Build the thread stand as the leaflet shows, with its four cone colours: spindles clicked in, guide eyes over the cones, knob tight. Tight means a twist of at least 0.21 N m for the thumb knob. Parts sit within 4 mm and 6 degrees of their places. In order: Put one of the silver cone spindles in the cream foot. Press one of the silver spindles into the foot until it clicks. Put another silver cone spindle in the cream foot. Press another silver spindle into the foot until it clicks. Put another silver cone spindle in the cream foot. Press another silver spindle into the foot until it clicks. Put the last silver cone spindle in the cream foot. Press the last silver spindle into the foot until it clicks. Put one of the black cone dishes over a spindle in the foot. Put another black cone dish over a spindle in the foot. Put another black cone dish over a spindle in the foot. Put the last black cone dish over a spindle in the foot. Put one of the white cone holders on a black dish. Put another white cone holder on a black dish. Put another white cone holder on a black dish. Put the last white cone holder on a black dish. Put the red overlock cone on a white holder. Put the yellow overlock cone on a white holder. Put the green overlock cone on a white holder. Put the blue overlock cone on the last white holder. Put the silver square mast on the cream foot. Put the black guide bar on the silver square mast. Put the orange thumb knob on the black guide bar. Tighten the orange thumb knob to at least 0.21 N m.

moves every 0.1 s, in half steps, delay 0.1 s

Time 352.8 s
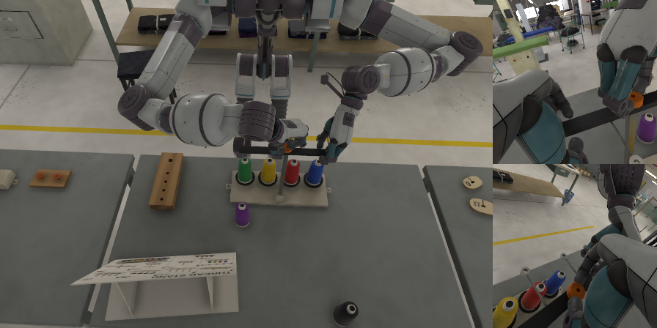C555 R532693397505600502588494546012t525536633i527580636m508556587e418680430 L560699398465593489502513599021t524471634i525413635m509446593e682666482

Rt498497500i501504500
Rt493499500i507501500
Rt487501500i512497500
Rt485504500i514494500
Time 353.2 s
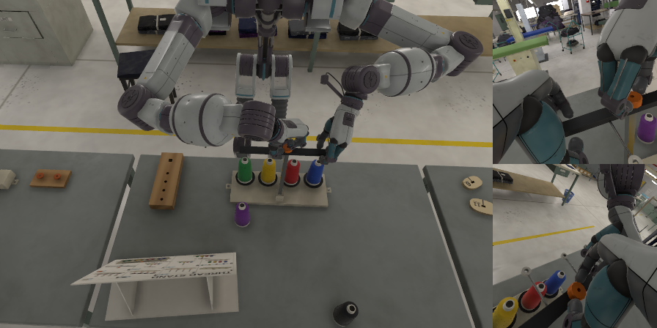C555 R532693397505600502589494546017t520533633i531584636m508556587e418680430 L560699398465593489502513599021t524471634i525413635m509446593e682666482

Rt489505500i509494500
Rt497507500i503493499
Rt503508499i497492498
Rt506509498i495491497
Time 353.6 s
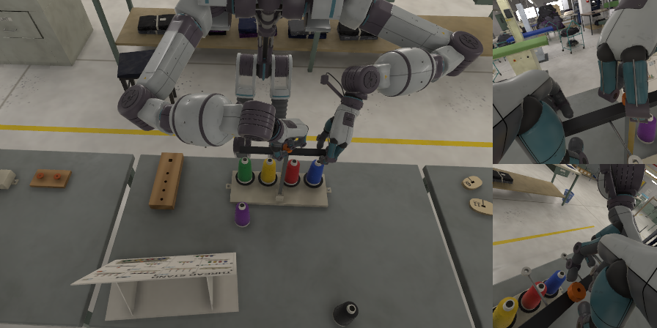C555 R532693397505600502588494546006t508539633i542576635m508556587e418680430 L560699398465593489502513599021t524471634i525413635m509446593e682666482

Rt507506499i496494498
Rt507504499i496495498
Ri495496498
Rt508503498i494496497
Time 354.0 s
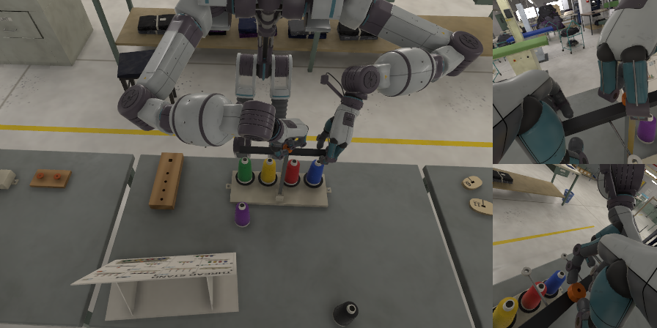C555 R532693397505600502589494546004t511540634i540574636m508556587e418680429 L560699398465593489502513599021t524471634i525413635m509446593e682666482

Rt509503498i493497497
Rt511503497i493496497
Rt510505497i493495497
Rt509505497i494494497
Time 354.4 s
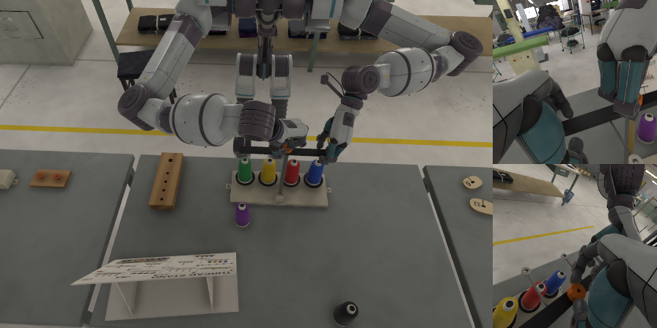C555 R532693397505600502588494546010t519537634i532579636m508556587e418680429 L560699398465593489502513599021t524471634i525413635m509446593e682666482

hold
Rt502498499i498501499
Rt501497499i500504499
Rt500497500
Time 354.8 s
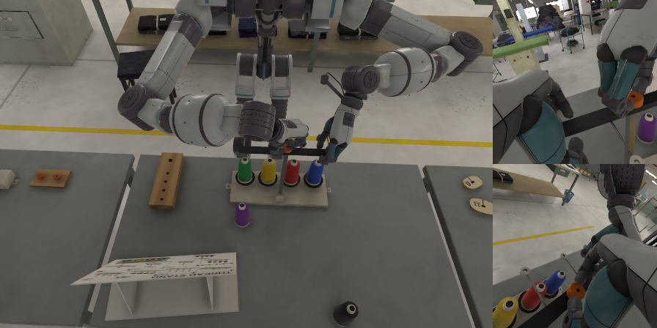C555 R532693397505600502588494546013t524535633i526581636m508556587e418680430 L560699398465593489502513599021t524471634i525413635m509446593e682666482

Rt495498500i504502500
Rt489500500i510499500
Rt485503500i514495500
Rt487505500i512494500
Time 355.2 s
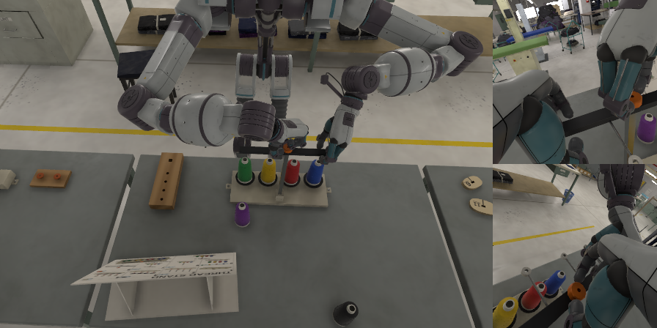C555 R532693397505600502589494546016t517533633i534583635m508556587e418680430 L560699398465593489502513599021t524471634i525413635m509446593e682666482

Rt494506500i505493500
Rt501508499i499493499
Rt506509499i495491498
Rt507507499i495493498
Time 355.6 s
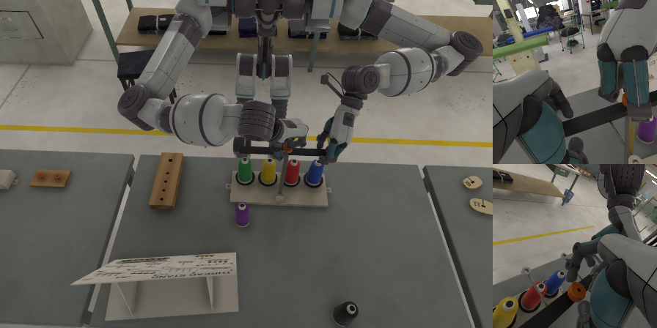C555 R532693397505600502589494546004t509540633i541574635m508556587e418680430 L560699398465593489502513599021t524471634i525413635m509446593e682666482

Rt506505499i496495498
Rt506504498i495496497
Rt507503498i494496497
Rt509503498i493497497
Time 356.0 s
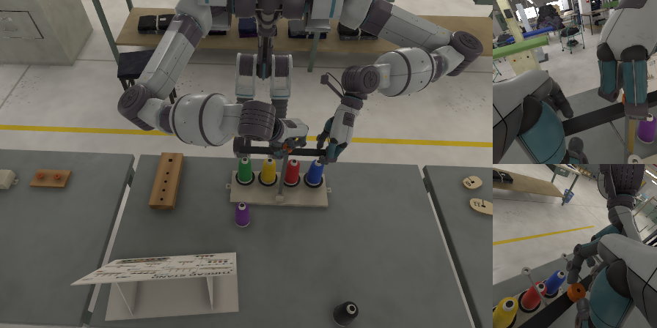C555 R532693397505600502588494546005t511540633i538575636m508556587e418680429 L560699398465593489502513599021t524471634i525413635m509446593e682666482

Rt510503498i493496497
Rt511504498i494496497
Rt510505497i495495497
Ri496494497
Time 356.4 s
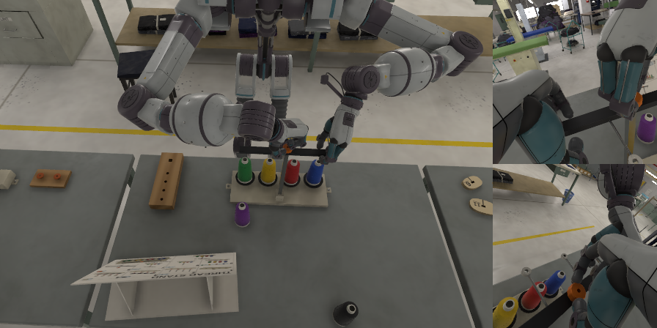C555 R532693397505600502588494546011t520537633i530580636m508556587e418680429 L560699398465593489502513599021t524471634i525413635m509446593e682666482

Rt503498499i496499499
Rt502497500i499502500
Rt501497500i500504500
Rt499498500i503503500
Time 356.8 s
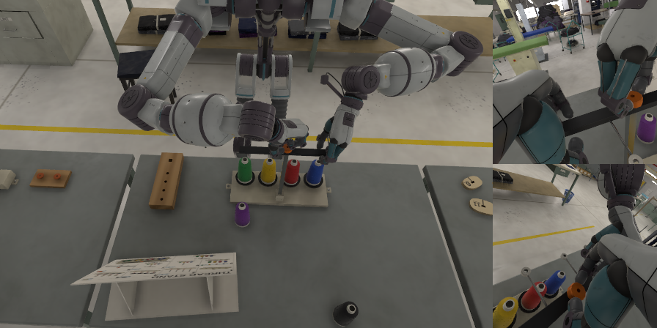C555 R532693397505600502588494546015t524534633i526582636m508556587e418680430 L560699398465593489502513599021t524471634i525413635m509446593e682666482

Rt492500500i508500499
Rt486502500i513496499
Rt485505500i513494500
Rt491505500i508494500
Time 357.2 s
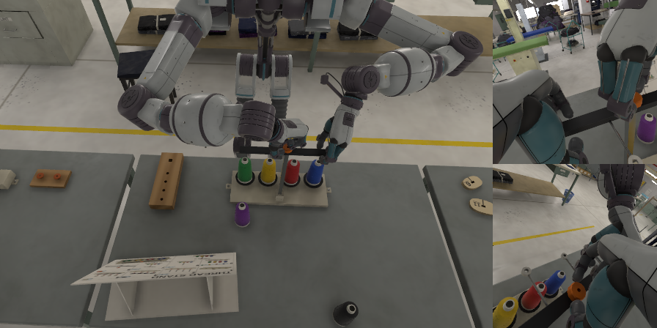C555 R532693397505600502588494546015t513534633i537582635m508556587e418680430 L560699398465593489502513599021t524471634i525413635m509446593e682666482

Rt498507499i501493499
Rt504508499i496491498
Rt506509499i495491498
Rt506505499i496495498
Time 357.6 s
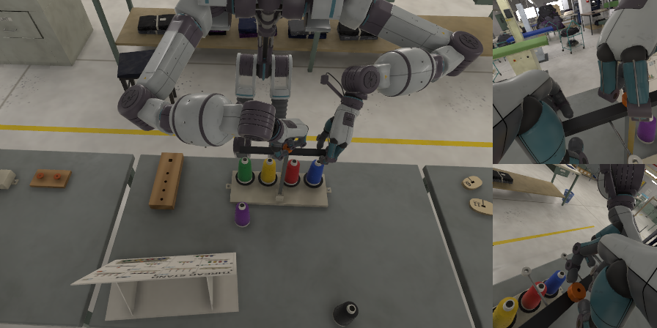C555 R532693397505600502589494546003t509541633i541574635m508556587e418680430 L560699398465593489502513599021t524471634i525413635m509446593e682666482

Rt506504499i495496498
Rt507503498i494496497
Rt509503498i494496497
Rt510503498i494496497
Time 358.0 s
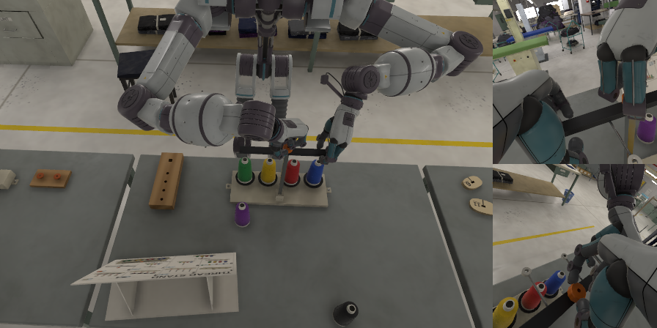C555 R532692398505600502588494546006t512539633i537576636m508556587e418680429 L560699398465593489502513599021t524471634i525413635m509446593e682666482

Rt510504498i493496497
Rt509505497i493495497
Rt508505497i495494497
Ri497494497
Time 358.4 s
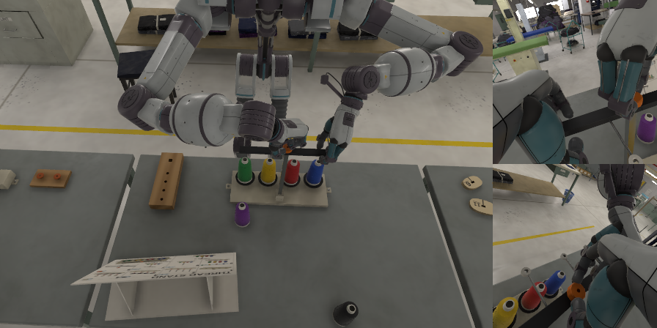C555 R532693397505600502588494546011t521537633i529580636m508556587e418680429 L560699398465593489502513599021t524471634i525413635m509446593e682666482

Rt502498499i498501499
Rt501497499i500504499
Rt499497500i501504500
Rt495499500i506502500
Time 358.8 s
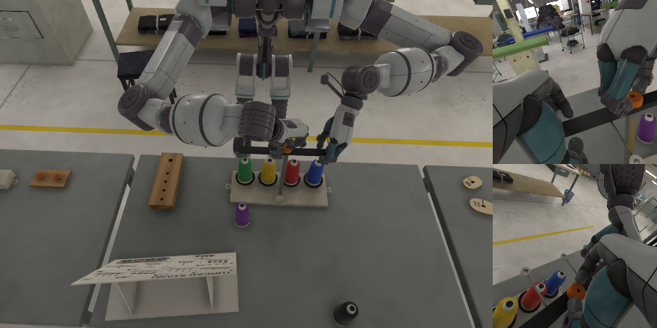C555 R532693397505600502588494546015t524534632i527583635m508556587e418680430 L560699398465593489502513599021t524471634i525413635m509446593e682666482

Rt488501500i511498500
Rt485504500i514495500
Rt488505500i510493500
Rt495506500i504493499
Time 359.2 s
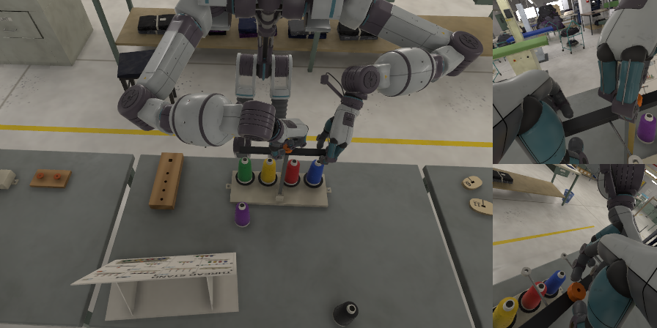C555 R532693397505600502588494546013t511535633i540580636m508556587e418680430 L560699398465593489502513599021t524471634i525413635m509446593e682666482

Rt502508499i498492498
Rt506509499i495492498
Rt506506499i495494498
Rt506504499
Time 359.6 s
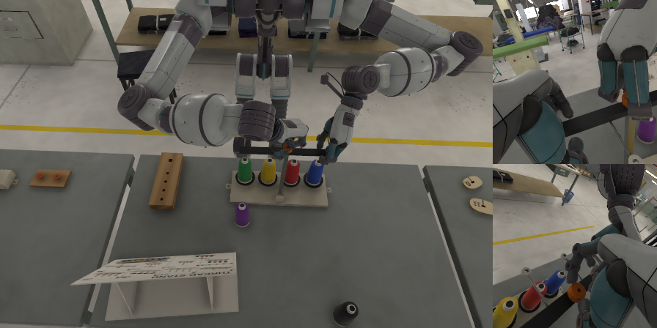C555 R532693397505600502589494546003t509542633i540574635m508556587e418680430 L560699398465593489502513599021t524471634i525413635m509446593e682666482

Rt507503499i495496498
Rt508503498i494496497
R500502500t509503498i493497497
Rt510504498i493496497
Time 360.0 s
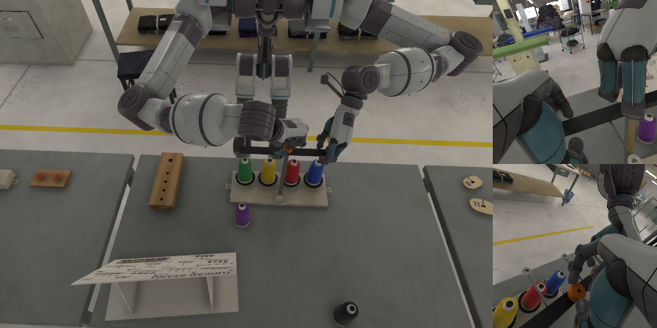C555 R532692398505600502588494546007t513539633i537577636m508556587e418680430 L560699398465593489502513599021t524471634i525413635m509446593e682666482

Rt510504498i494495497
Rt509505498i495494497
Rt507505497i496493497
Rt503499499i497500499
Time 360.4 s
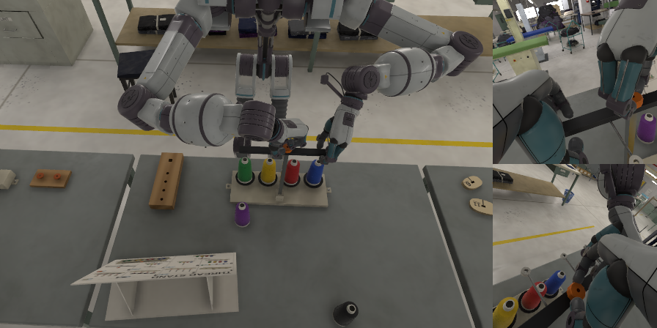C555 R532693397505600502588494546011t522536633i528580636m508556587e418680430 L560699398465593489502513599021t524471634i525413635m509446593e682666482

Rt501497500i499503500
Rt500497500i500504500
Rt497498500i504503500
Rt491500500i509500500
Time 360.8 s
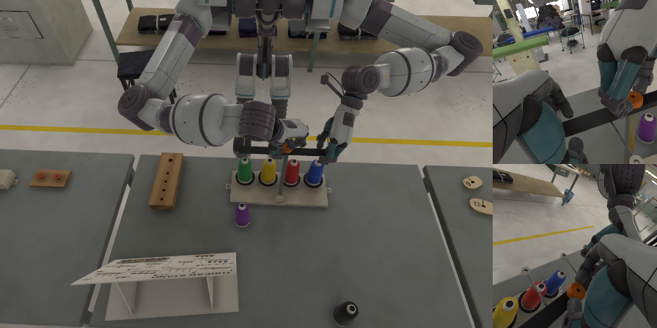C555 R532693398505600502589494546016t524533633i527583636m508556587e418680430 L560699398465593489502513599021t524471634i525413635m509446593e682666482

Rt485502500i513496500
Rt485505500i512494500
Rt492506500i507493499
Rt500507499i500492498
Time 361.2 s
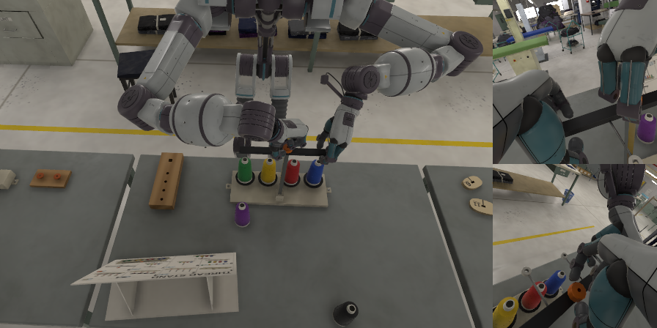C555 R532693398505600502588494546011t508536633i541579636m508556587e418680430 L560699398465593489502513599021t524471634i525413635m509446593e682666482

Rt506509499i496491498
Rt506508498i495492498
Rt506505499i496495498
Rt506504499i495496498
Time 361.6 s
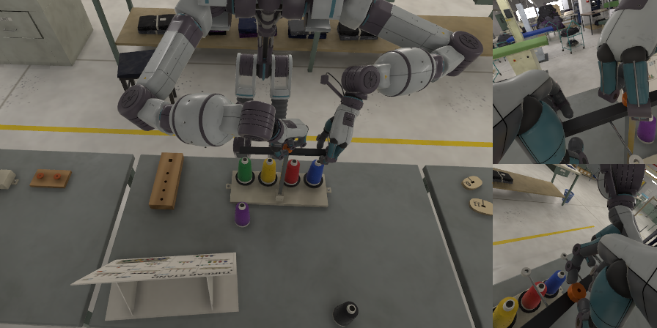C555 R532693398505600502589494546003t510541633i540574635m508556587e418680430 L560699398465593489502513599021t524471634i525413635m509446593e682666482

Rt508503498i494497497
Rt509503498i494497497
Rt510503497i493497497
Rt510504497i493496497
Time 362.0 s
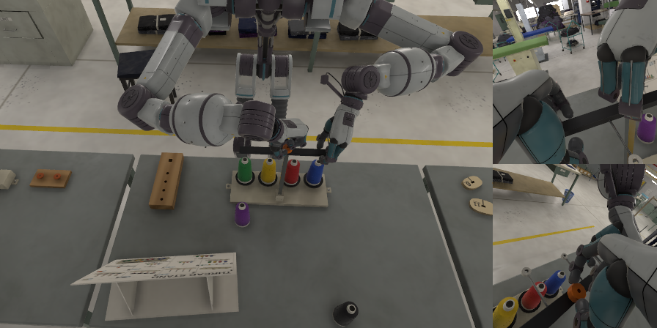C555 R532693398505600502588494546008t514538633i535577635m508556587e418680430 L560699398465593489502513599021t524471634i525413635m509446593e682666482

Rt510505497i494495497
Rt508505498i495494498
Rt506505498
Rt502498500i499501500
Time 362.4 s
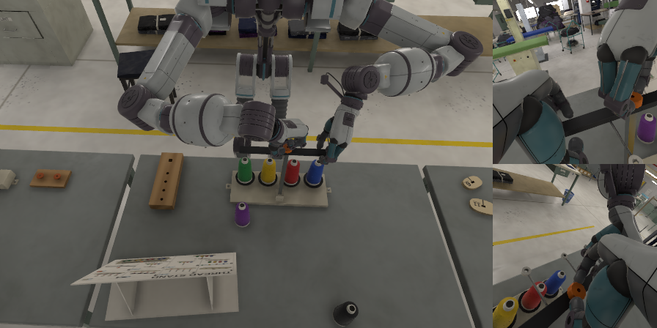C555 R532693398505600502588494546012t523536633i527581636m508556587e418680430 L560699398465593489502513599021t524471634i525413635m509446593e682666482

Rt501497499i500504499
Rt498497499i502504499
Rt493499500i507501500
Rt487501500i512497500
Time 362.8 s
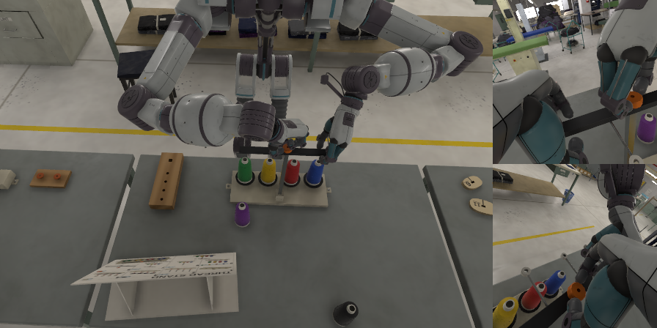C555 R532693397505600502589494546017t523533633i527584635m508556587e418680430 L560699398465593489502513599021t524471634i525413635m509446593e682666482

Rt485504500i514494500
Rt489505500i509493500
Rt497507500i503493499
Rt504509499i497492498
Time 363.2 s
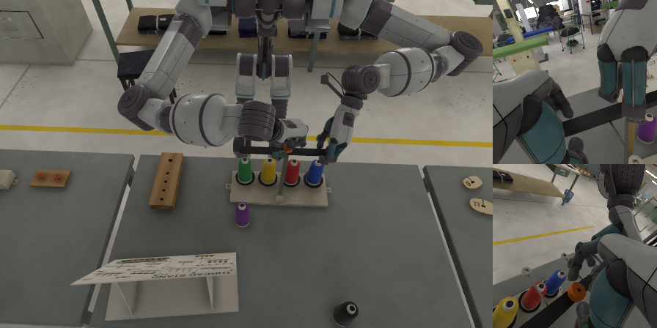C555 R532693398505600502588494546010t507537633i542578636m508556587e418680430 L560699398465593489502513599021t524471634i525413635m509446593e682666482

Rt507509498i495492497
Rt506505499i495494498
Rt506504499i495495498
Rt507503499i495496498
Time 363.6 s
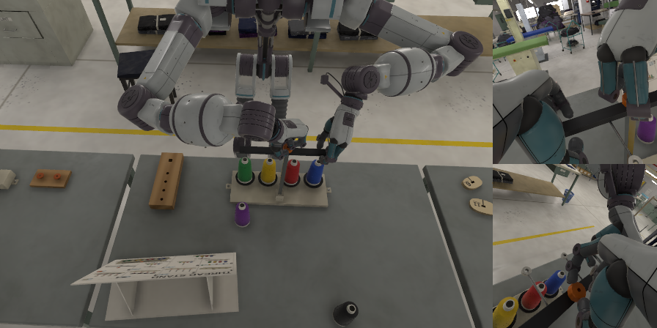C555 R532693397505600502589494546004t510541633i540574635m508556587e418680430 L560699398465593489502513599021t524471634i525413635m509446593e682666482

Rt508503498i494496497
Rt510503498i494496497
Rt510504497i493496497
Rt510505497i494496497
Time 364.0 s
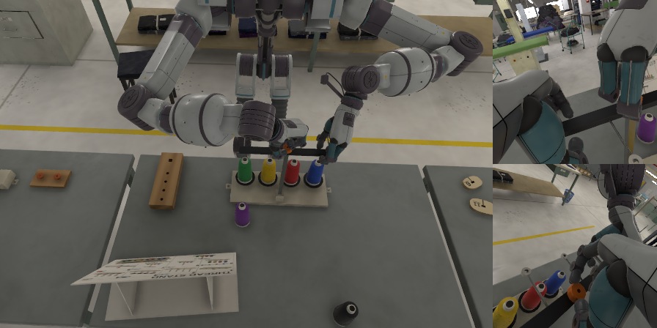C555 R532693398505600502588494546009t516537634i534577636m508556587e418680430 L560699398465593489502513599021t524471634i525413635m509446593e682666482

Rt508505497i494495497
Rt507505497
Rt503498500i498500500
Rt501497500i499503500
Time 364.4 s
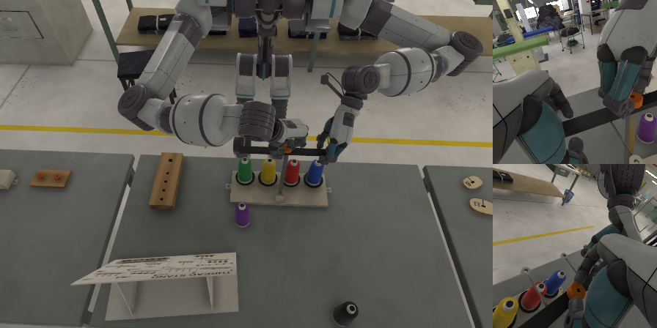C555 R532693397505600502588494546012t524536633i527580636m508556587e418680430 L560699398465593489502513599021t524471634i525413635m509446593e682666482

Rt499497500i500504500
Rt495498499i504502499
Rt489500500i510499500
Rt485503500i514495500
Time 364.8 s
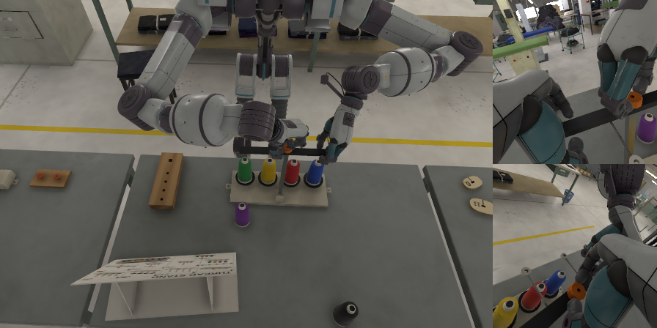C555 R532693398505600502589494546017t521533633i529584635m508556587e418680430 L560699398465593489502513599021t524471634i525413635m509446593e682666482

Rt487505500i512494500
Rt494506500i505494500
Rt501508499i499493498
Rt506509499i495491498
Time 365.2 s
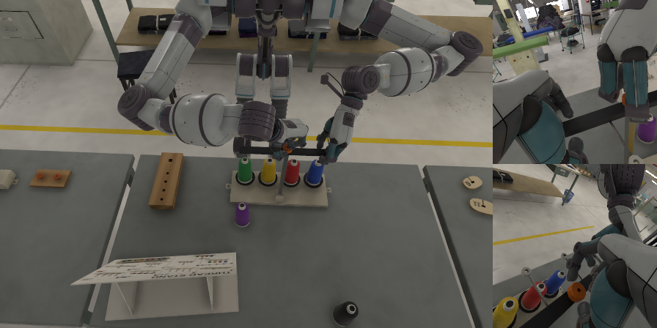C555 R532693398505600502588494546008t507538633i542577635m508556587e418680430 L560699398465593489502513599021t524471634i525413635m509446593e682666482

Rt507506499
Ri496495498
Rt506504498i495496497
Rt507503498i494496497
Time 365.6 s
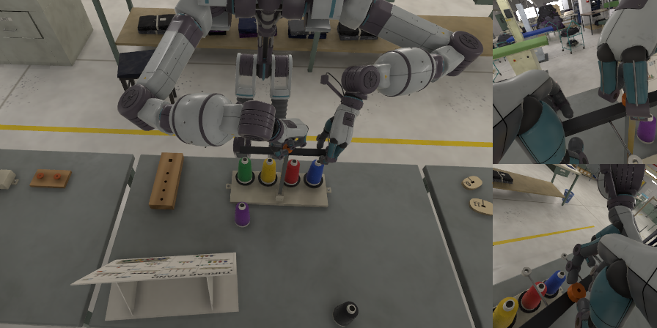C555 R532693398505600502589494546004t510541633i540574636m508556587e418680430 L560699398465593489502513599021t524471634i525413635m509446593e682666482

Rt509503498i494496497
Rt510504498i493496497
Rt510505498i493496497
Rt509505498i494495497
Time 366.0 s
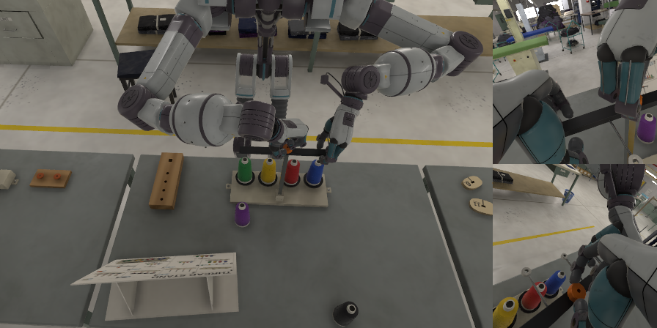C555 R532693398505600502588494546010t517537633i533579636m508556587e418680430 L560699398465593489502513599021t524471634i525413635m509446593e682666482

Rt508505497i496494497
Rt503499499i497500499
Rt501498499i498503499
Rt500497500i499504500
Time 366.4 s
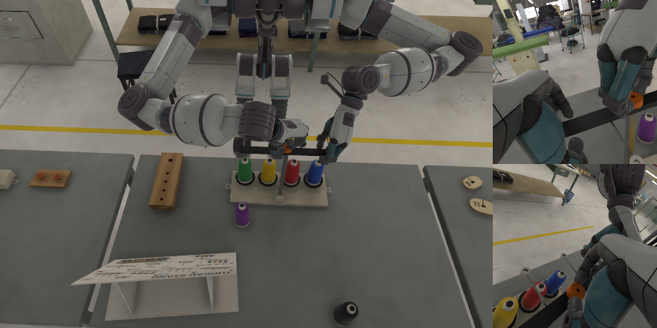C555 R532693397505600502588494546013t524535633i526581636m508556587e418680430 L560699398465593489502513599021t524471634i525413635m509446593e682666482

Rt498498500i503503500
Rt492499500i508500500
Rt486502500i513496500
Rt485504500i513494500
